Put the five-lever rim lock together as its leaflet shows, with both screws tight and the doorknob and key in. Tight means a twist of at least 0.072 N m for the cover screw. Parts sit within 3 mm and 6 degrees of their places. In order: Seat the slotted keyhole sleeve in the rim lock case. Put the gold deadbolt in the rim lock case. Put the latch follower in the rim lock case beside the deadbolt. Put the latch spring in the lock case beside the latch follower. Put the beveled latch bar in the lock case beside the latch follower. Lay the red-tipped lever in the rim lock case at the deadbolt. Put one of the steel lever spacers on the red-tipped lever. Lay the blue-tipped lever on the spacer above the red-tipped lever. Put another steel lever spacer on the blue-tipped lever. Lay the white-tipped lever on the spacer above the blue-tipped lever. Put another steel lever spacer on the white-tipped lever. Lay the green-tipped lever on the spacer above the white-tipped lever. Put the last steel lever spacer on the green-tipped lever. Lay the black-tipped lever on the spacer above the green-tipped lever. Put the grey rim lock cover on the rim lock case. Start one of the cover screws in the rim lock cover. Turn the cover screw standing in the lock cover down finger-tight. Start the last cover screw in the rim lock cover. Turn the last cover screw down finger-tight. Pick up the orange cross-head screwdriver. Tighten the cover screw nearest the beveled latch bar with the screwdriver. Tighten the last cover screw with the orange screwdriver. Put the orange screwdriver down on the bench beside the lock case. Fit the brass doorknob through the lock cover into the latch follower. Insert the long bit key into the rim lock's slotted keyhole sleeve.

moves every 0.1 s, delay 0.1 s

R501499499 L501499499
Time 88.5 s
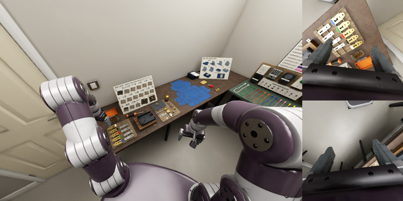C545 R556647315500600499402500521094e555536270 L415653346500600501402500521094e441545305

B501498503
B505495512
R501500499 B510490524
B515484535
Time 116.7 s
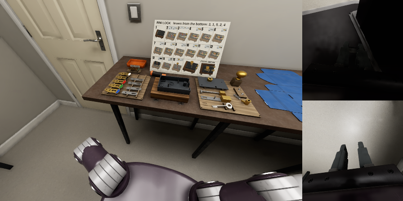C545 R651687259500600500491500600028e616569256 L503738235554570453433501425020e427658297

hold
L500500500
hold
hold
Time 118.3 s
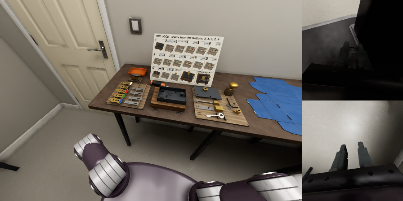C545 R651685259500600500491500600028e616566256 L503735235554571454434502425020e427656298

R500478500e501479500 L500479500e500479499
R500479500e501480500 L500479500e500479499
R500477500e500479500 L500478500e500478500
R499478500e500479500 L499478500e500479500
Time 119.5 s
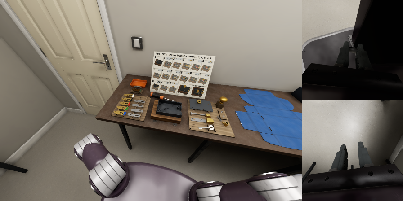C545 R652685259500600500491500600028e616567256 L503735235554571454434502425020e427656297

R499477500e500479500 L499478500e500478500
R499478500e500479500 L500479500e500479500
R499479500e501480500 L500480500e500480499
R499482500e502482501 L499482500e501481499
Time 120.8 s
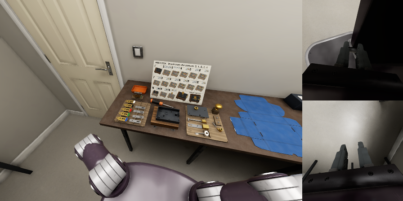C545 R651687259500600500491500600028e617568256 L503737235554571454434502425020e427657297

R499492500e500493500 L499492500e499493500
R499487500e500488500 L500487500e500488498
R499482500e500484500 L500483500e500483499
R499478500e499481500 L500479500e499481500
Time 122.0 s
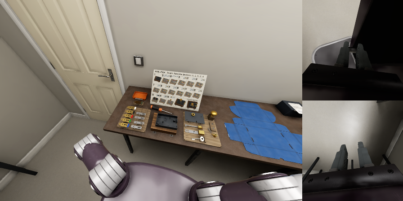C545 R651685259500600500491500600028e616566256 L503735235554571454434502425020e427656298

R499478500e500479500 L499479500e500480500
R499478500e500480500 L500479500e500480500
R500479500e500481500 L500480500e500480499
R499480500e500482500 L499480500e500481500
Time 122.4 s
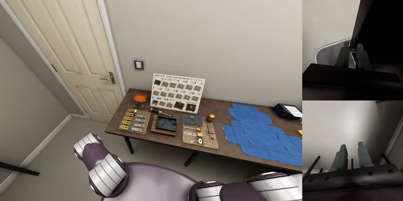C545 R652685259500600500491500600028e616566256 L503735235554571454434502425020e427656297

R499481500e500482500 L499481500e500481500
R499481500e500482500 L499481500e500482500
R499481500e500482500 L499481500e499482500
R499480500e500481500 L500481500e500482499
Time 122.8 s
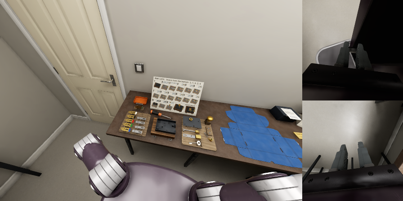C545 R651684259500600500491500600028e616566256 L503735235554571454434502425020e427655298

R500481500e501482500 L500482500e500482499
R500481500e501482500 L499481500e500481500
R499480500e500481500 L499480500e500480500
R499479501e500481500 L499480500e500481500
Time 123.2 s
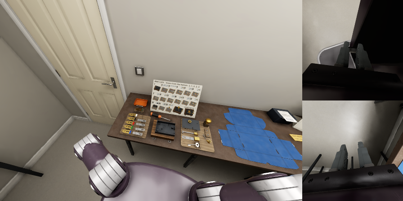C545 R652685259500600500491500600028e616566256 L503735235554571454434502425020e427655298

R499481501e500482501 L499482500e500482499
R499481500e501482500 L500482500e500482499
R499480500e500481500 L500480500e500481500
R499481500e500482500 L499481500e500481500
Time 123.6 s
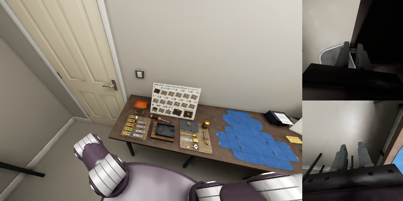C545 R651685259500600500491500600028e616566256 L503735235554571454434502425020e427656297

R499482500e501483500 L499483500e500482500
R499485500e503485500 L499486500e501484499
R499489500e503489500 L499490500e501488499
L499495500
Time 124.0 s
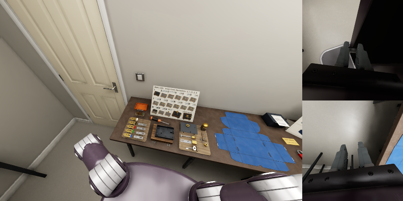C545 R651686259500600500491500600028e617567256 L503737235554571454434502425020e428656297

hold
hold
hold
hold
L491502507501499502500
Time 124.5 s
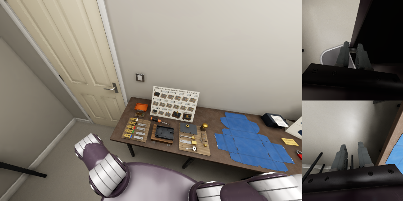C545 R651686259500600500491500600028e617567256 L503737235554571454434502425020e428656298

L481505516502499504500
L468509527504499507500
L456512536506499509500
L448511543508499510500
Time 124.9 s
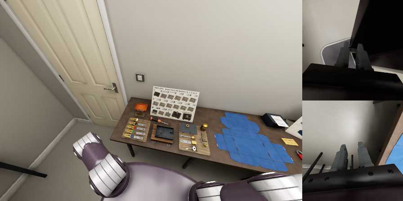C545 R651686259500600500491500600028e616567256 L493740243549577459435500424020e422649302

L446508546508499510500
L446502546508500509500
L446496546507500508500
L448488545505500506500
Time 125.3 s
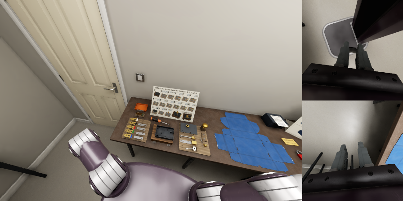C545 R651686259500600500491500600028e617567256 L470741263538587469436500423020e414634309

L449481544504500504500
L451473541502500503500
L453468539501500501500
L456462538
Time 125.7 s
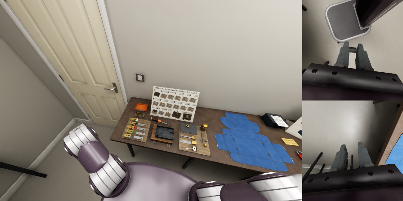C545 R652686259500600500491500600028e617567256 L450734279532591473436500423020e410618313

L458458537500501500500
L462456538501505500500
R500499501 L467455540502510500500
R498499510500500501500 L473456545505517500500
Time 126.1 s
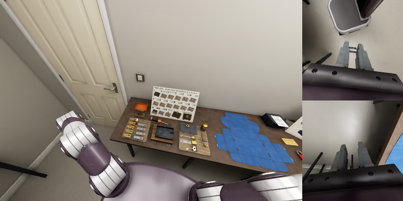C545 R652686259500600500491500600028e617567256 L431714297530592473432501426020e412589316

R496499520 L478458550507524500500
R493500532501500501500 L485462555510530500500
R490500541502499502500 L490466559512534500500
R487500544502499503500 L498471559514537501500
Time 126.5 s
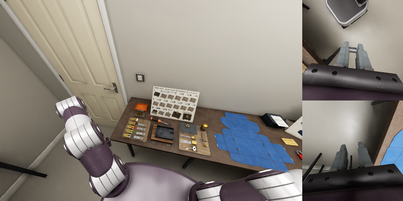C545 R649686270499600501491499600028e616567264 L422696319518595476410507457020e424573320

R485499544 L505474557514538501500
R483499542501499502500 L513477552513538501500
R481499542501499503500 L520478548511539500500
R479500541502499503500 L527480542509539500500
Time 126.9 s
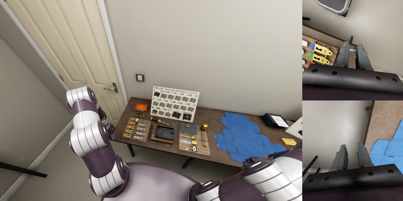C545 R643686288495600501490499599028e612568275 L425686343505599487401507513020e437565323

R476500540502499503500 L532482537508540500500
R474499537501499503500 L536486531507540499500
R472499536501499503500 L539489527505540499500
R470499536501500503500 L542492523504540499500
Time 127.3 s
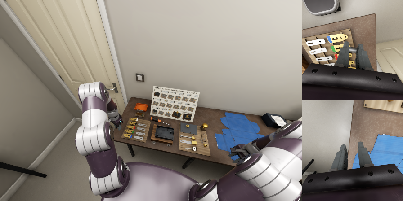C545 R633686305492600502488498599028e606568286 L439679358500600496425502566020e450562325

R469499534501499504500 L544495518503540499500
R467499533500499504500 L546498513502540498500
R466499531500499503500 L548501509501540498500
R464499530500499503500 L549503506500541499500
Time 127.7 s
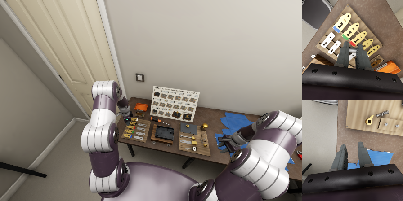C545 R621686318488599501488498599028e601569293 L456677365499600500468500595020e458562326

R463498527500499503500 L548504503500540499500
R461498525500499504500 L549504501500540499500
R460499523500499504500 L550504499500540499500
R459499522499499503500 L551505496500541499500
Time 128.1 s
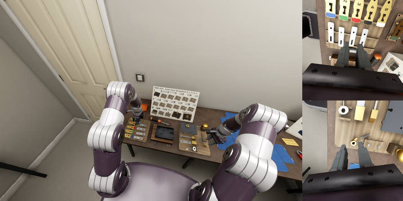C545 R603686331483599499486498599028e590569302 L479679368499600500534500594020e474565327

R459498519499499503500 L551505495500540498500
R465498514499499503500 L550506492500540498500
R474499509 L550506490500540499500
R486499504 L551507486500540499500
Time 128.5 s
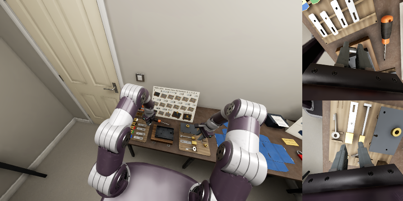C545 R588686339480598497485500599028e582569307 L501681366500600501581500559020e487568326

R495499500500500501500 L552507483500541499500
L549507482500539499500
L545507482499535499500
L535505484499528499500
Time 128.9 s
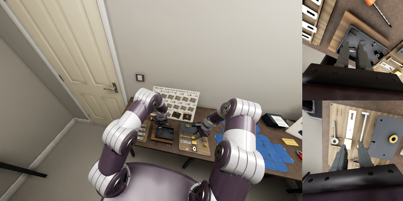C545 R586686340480598497485500599028e581569308 L523684360500600501600500504020e500573322

L522504488500519499500
L510502494500509499500
hold
hold
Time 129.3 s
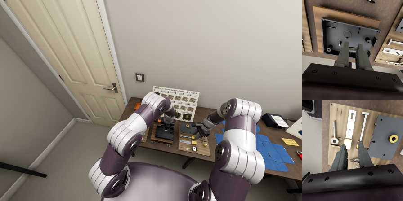C545 R586686340479598497485500599028e581569308 L531685356500600500598500481020e503574321

hold
hold
hold
L499499498
R499499498 L499499497
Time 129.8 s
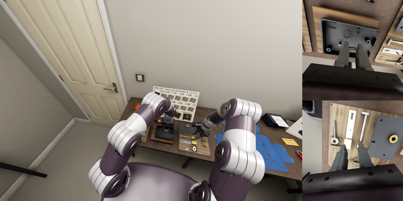C545 R586686340479598497485500599028e581569308 L531685356500600500598500481020e503574321

hold
L499499499500501500500
hold
hold
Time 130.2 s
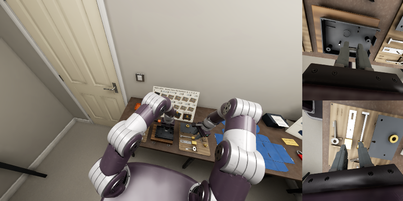C545 R586686339479598497485500599028e581569308 L531685356500600500598500481020e503574320

L499506499
L499514500
L499519500
L499519500
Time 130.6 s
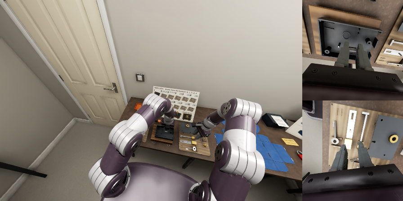C545 R586686339479598497485500599028e581569308 L532691356500600500598500481020e505578322

L499515500
L499508500
L499505499
L499504499500500499514
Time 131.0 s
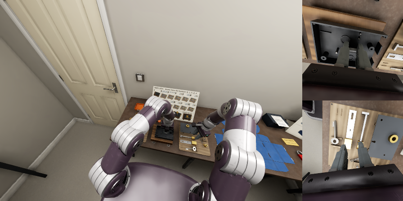C545 R586686339479598497485500599028e581569308 L532696356500600500598500481020e506582323

L499502499500500499510
L499500499500500500500
hold
hold
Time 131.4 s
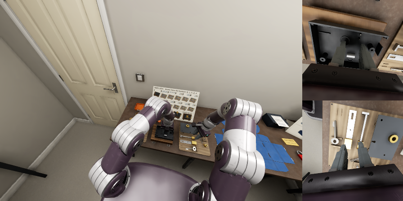C545 R586686339479598497485500599028e581569308 L532697356500600500598500481034e506583323

hold
hold
hold
hold
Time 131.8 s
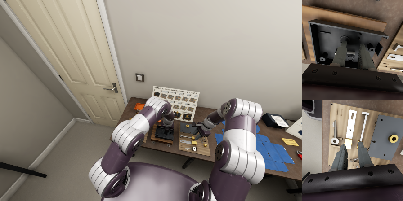C545 R586686339479598497485500599028e581569308 L532697356500600500598500481030e506583323

hold
hold
hold
hold
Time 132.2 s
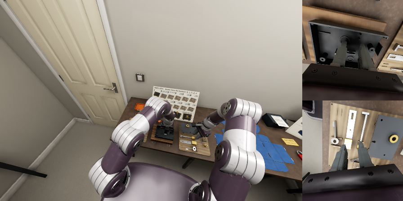C545 R586686339479598497485500599028e581569308 L532697356500600500598500481030e506583323

hold
L498488499
L496476500500499500500
L486470503500492500500
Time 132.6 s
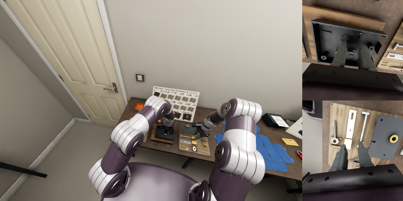C545 R586686339479598497485500599028e581569308 L531692356501600500598499481030e504579322

L473471505500483500500
L458480508500474500500
L446489511500467500500
L441494513499464500500
